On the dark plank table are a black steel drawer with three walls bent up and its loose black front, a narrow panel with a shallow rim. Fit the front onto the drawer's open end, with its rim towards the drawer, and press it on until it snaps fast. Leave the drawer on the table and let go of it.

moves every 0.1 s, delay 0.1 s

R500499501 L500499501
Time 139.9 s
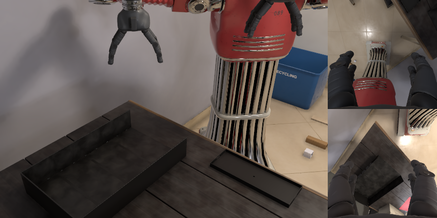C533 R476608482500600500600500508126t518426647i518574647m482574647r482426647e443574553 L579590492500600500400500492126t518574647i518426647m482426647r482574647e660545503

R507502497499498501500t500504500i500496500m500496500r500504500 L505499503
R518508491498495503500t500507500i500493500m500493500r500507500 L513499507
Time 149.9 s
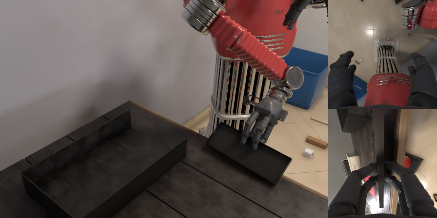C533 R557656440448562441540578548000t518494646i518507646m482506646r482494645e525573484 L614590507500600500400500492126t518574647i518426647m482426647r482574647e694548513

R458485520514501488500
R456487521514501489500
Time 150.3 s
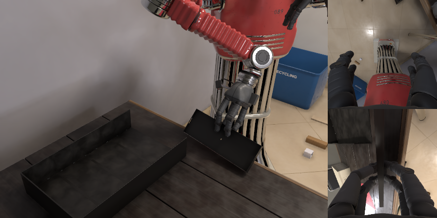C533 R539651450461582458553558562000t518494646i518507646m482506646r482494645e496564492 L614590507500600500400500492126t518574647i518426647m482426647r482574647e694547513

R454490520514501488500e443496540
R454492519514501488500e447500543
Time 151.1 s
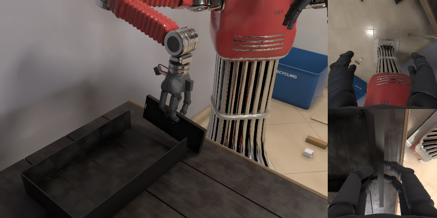C533 R503648464494600499566504575000t518494646i518507646m482506646r482494645e456569525 L614590508500600500400500492126t518574647i518426647m482426647r482574647e694548513

R481500501509500493500
R491500500506500496500
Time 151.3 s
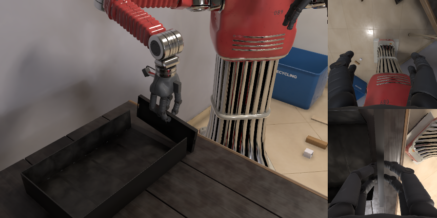C533 R497648464501600508566494575000t518494646i518507646m482506646r482494645e454571527 L614590507500600500400500492126t518574647i518426647m482426647r482574647e694548513

R496499500
hold
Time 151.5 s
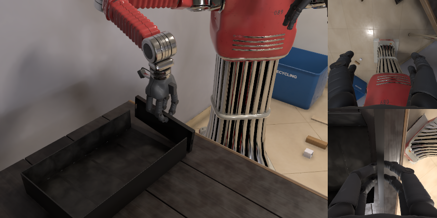C533 R496648464504599511566489575000t518494646i518507646m482506646r482494645e453572527 L614590507500600500400500492126t518574647i518426647m482426647r482574647e694548513

hold
hold
Rt500526484i500462472
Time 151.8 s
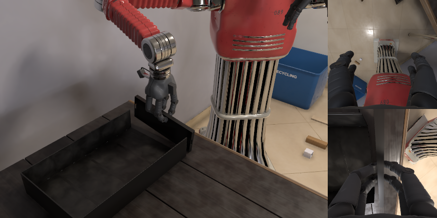C533 R496648464503599511566489575000t518494646i518507646m482506646r482494645e454572527 L614590507500600500400500492126t518574647i518426647m482426647r482574647e694548513

R501499501
hold
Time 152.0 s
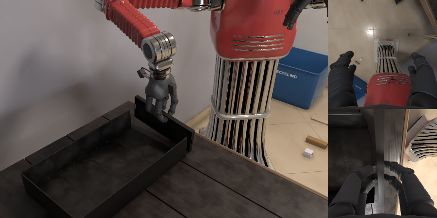C533 R496648464503599511566489575000t518494646i518506646m482506646r482494645e454572527 L614590507500600500400500492126t518574647i518426647m482426647r482574647e694548513

hold
R498501499498500499500
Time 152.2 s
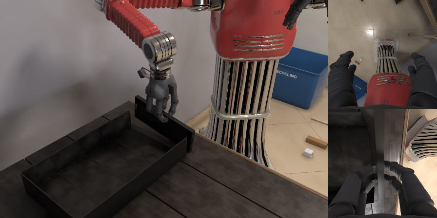C533 R496648464503599511566489575000t518494646i518506646m482506646r482494645e454572527 L614590507500600500400500492126t518574647i518426647m482426647r482574647e694548513

R495502498496499497500
R494502498495499497500
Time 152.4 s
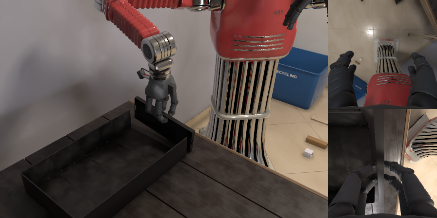C533 R496649464505599509565490575000t518494646i518506646m482506646r482494645e453572528 L614590507500600500400500492126t518574647i518426647m482426647r482574647e694548513

R495502498495499497500
R495502498495499497500
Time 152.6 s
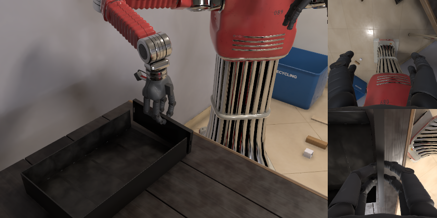C533 R494650463507600505564491576000t518494646i518506646m482506646r482494645e452573530 L614590507500600500400500492126t518574647i518426647m482426647r482574647e694548513

R495502498496499497500
R495502498497500498500
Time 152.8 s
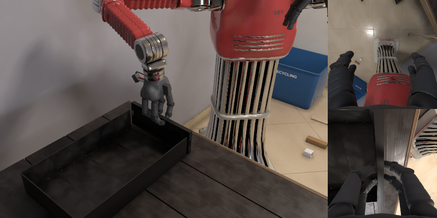C533 R493651462509600502564493577000t518494646i518506646m482506646r482494645e451574532 L614590507500600500400500492126t518574647i518426647m482426647r482574647e694548513

R497502497e501497500
Re501497498
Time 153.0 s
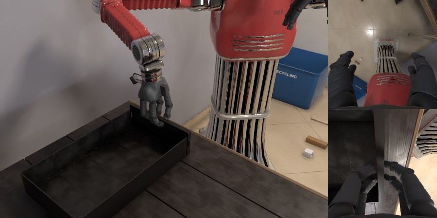C533 R492652462511599500564493577000t518494646i518506646m482506646r482494645e450575533 L614590507500600500400500492126t518574647i518426647m482426647r482574647e694548513

hold
hold
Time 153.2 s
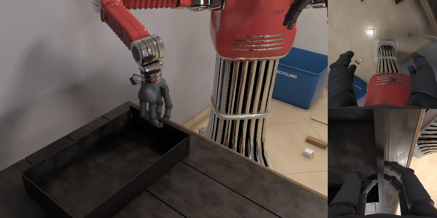C533 R492652461511599500564493577000t518494646i518507646m482506646r482494645e450574533 L614590508500600500400500492126t518574647i518426647m482426647r482574647e694548513

hold
R500500501
R500503501
R500505501
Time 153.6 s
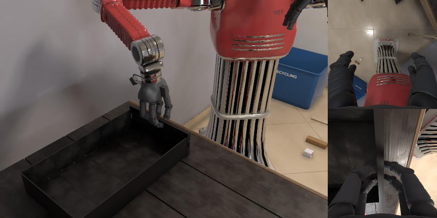C533 R492652461511599500564493577000t518494646i518507646m482506646r482494645e450575533 L614590508500600500400500492126t518574647i518426647m482426647r482574647e694548513

R500508501
R500511501
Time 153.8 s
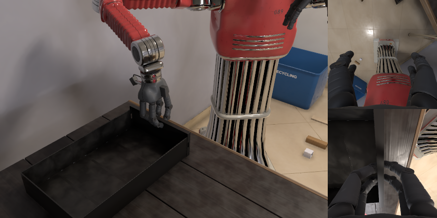C533 R492652461511599500564493577000t518494646i518507646m482506646r482494645e450575533 L614590508500600500400500492126t518574647i518426647m482426647r482574647e694548513

R499513501
R499513501
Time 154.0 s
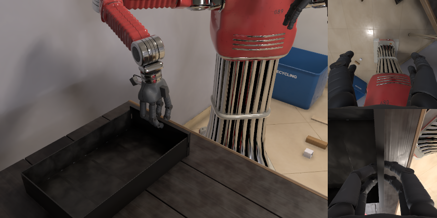C533 R492652461510599499564494577000t519495645i518507646m482506646r482494645e450575533 L614590508500600500400500492126t518574647i518426647m482426647r482574647e694548513

R500514501
hold
R500515501
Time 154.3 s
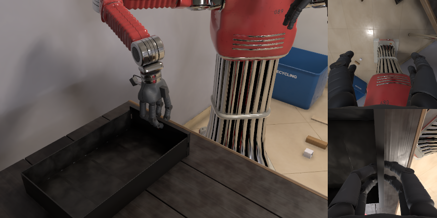C533 R492653461510599499564494577000t519495645i518507646m482506645r482494645e450575533 L614590508500600500400500492126t518574647i518426647m482426647r482574647e694548513

hold
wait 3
R499502500
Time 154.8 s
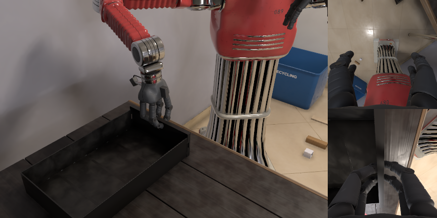C533 R492653461510599499564494577000t519495645i518507646m482506645r482494645e450575532 L614590508500600500400500492126t518574647i518426647m482426647r482574647e694548513

R499504501
R499501502
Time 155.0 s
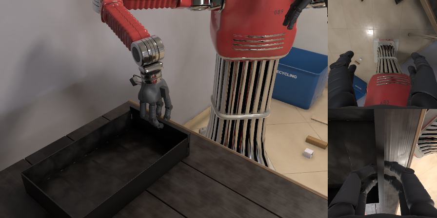C533 R492652461511599500564493577000t518495645i518507646m482506645r482494645e450575532 L614590508500600500400500492126t518574647i518426647m482426647r482574647e694548513

R499496502
R499496502
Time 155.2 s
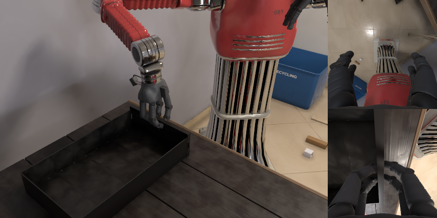C533 R492652461510599500564493577000t518494646i518507646m482506646r482494645e450575533 L614590508500600500400500492126t518574647i518426647m482426647r482574647e694548513

R500496501t500527483i500462473m500464474r500536474
hold
